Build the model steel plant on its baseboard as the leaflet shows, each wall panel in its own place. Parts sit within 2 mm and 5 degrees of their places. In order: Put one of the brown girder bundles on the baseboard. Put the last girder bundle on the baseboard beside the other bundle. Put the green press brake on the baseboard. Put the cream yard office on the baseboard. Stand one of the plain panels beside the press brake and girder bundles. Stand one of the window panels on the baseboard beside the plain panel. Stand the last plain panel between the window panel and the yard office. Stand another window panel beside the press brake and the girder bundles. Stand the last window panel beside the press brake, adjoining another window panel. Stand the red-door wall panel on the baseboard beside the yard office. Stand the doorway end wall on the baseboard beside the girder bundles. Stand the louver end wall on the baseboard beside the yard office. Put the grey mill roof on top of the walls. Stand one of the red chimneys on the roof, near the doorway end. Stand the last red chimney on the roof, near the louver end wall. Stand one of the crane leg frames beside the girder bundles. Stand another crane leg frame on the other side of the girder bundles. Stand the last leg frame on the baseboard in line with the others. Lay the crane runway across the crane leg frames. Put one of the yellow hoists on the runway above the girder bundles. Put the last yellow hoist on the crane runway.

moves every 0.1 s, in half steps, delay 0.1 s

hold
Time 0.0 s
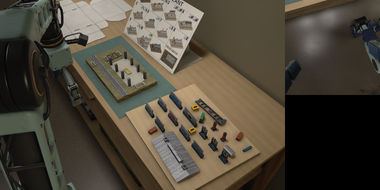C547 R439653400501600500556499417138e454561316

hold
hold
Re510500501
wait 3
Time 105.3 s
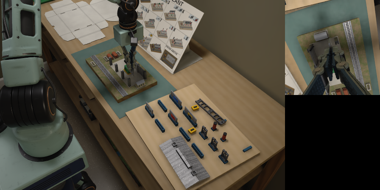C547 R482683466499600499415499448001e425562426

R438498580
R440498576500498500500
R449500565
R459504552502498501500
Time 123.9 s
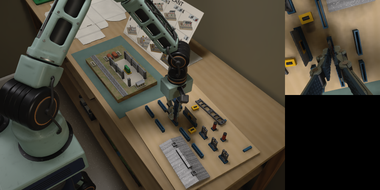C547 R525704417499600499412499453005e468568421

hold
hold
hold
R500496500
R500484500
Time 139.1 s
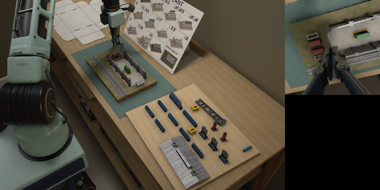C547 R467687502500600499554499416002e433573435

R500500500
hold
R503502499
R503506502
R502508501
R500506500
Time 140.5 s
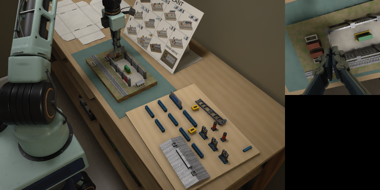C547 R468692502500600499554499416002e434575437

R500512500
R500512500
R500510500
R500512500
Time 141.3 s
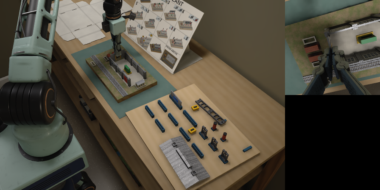C547 R468697502500600499554499416002e434578438

R500512500
R500510500
R500510500
R500508500
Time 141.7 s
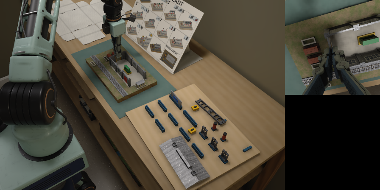C547 R468699502500600499554499416002e434579439

hold
hold
R498500499
R498500499500500500510
R498502499500500500503
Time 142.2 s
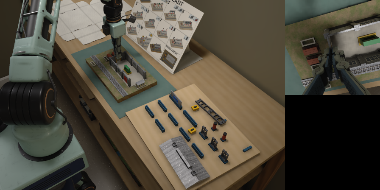C547 R468700502500600499554499416002e434579439

R498498499
R502480501
R505462499500500500504
R510454490
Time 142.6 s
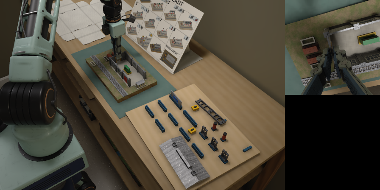C547 R468699502500600499554499416008e434578439

R517458482500502500500
R526472475500508500500
R531488469500514500500
R537496464500522500500
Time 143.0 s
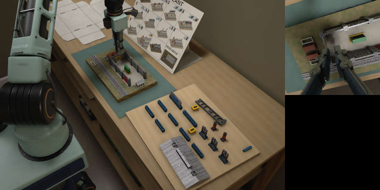C547 R471690499500600500552500414012e435572435

R542498459500528500500
R542500459500532500500
R542500459498534499500e506494494
R542500459498534499500e505496496
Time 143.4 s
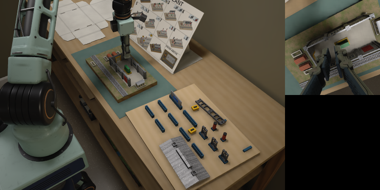C547 R479690490500600500534500406012e438569432

R540500458500534500500e508494493
R541500457500536500500
R543500458500534500500
R542500459500534500500
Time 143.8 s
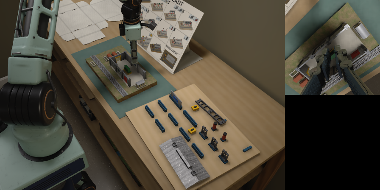C547 R489690481500600500508500400012e440567430

R543500458500536500500
R542500459500536500500
R540500458500534500500
R540500458500534500500
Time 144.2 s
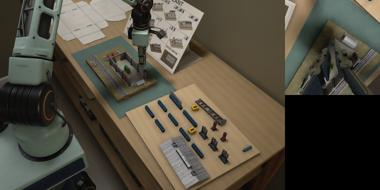C547 R498690472500600500481500402012e443566429

R543500458500534500500
R543500458500534500500
R542502459499534502500
R540504458497534501500
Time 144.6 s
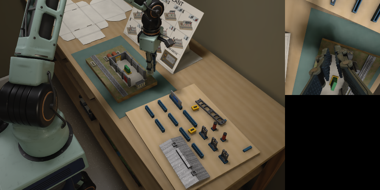C547 R507690463500600500457500410012e447566427

R540506458498534499500
R540506458500534500500e515508502
R543504458500536500500
R542504459500534500500
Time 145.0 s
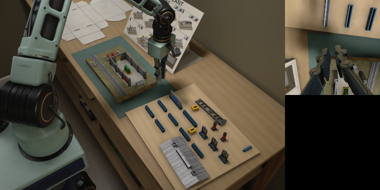C547 R516691454499600500435499424012e452567427

R542504459500534500500
R538504462500530500500
R536504465501526498500
R528504472501518498500
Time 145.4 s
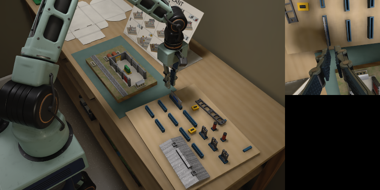C547 R524692445499600500418499443012e457569427

R522508478498514499500
R514516487
R508524491
R503520495
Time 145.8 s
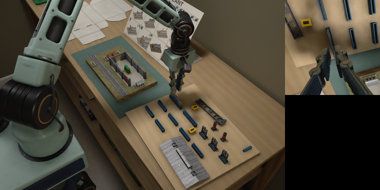C547 R529694440499600500412499452012e461571427

R500512500
hold
hold
hold
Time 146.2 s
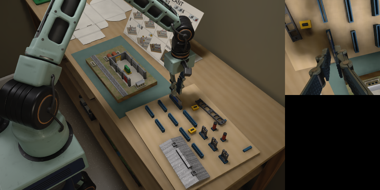C547 R530697440500600500412499452012e462573428

R501516498
R501532498
R501538498
R500530500
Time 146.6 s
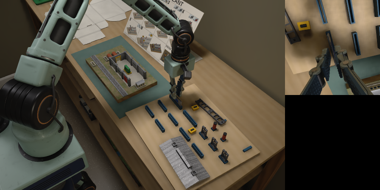C547 R530701439500600499412499452012e463574428

R500518500
hold
hold
R499498502500500500488
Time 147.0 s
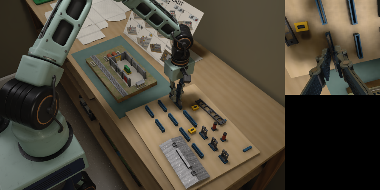C547 R530705439500600499412499452012e465577429

hold
R500500500
hold
R500498500
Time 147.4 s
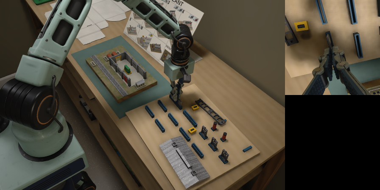C547 R530704440500600499412499452002e465577429

R500486500
R500472500
R500466500
R498468499
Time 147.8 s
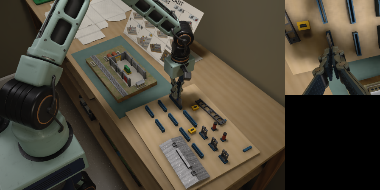C547 R530700440500600500412500452001e464575428

R500480500
R500492500
hold
hold
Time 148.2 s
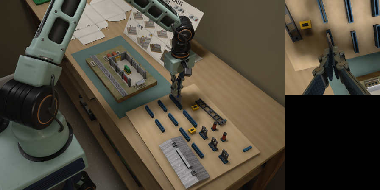C547 R530697440500600499412499452001e462572427

R497490501e492496502
R494480503e486490501
R489480507500494500500e486488497
R488488509500488500500e489490496
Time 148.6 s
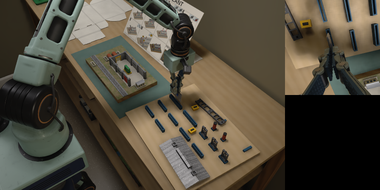C547 R529694440500600500412500452001e461571427

R484492512500480500500e490490497
R480494514500474500500e489488496
R478492518500468500500e487488495
R476490518500466500500
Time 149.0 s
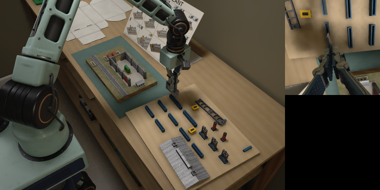C547 R525692443500600500422500438001e458569426

R473490519500466500500
R471490518500466500500
R470490520499466502500
R470490520499464502500
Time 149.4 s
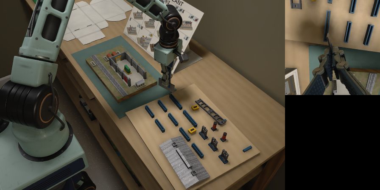C547 R519690447500600500441500419001e455565425

R471488523500464500500
R472490521500466500500
R470490520500466500500
R470490520500466500500
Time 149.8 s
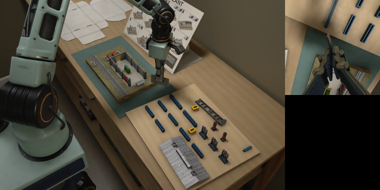C547 R513688451500600499464500407001e452562423

R472488521500464500500
R472488521499464502500
R470490520499466502500
R469492522500466500500
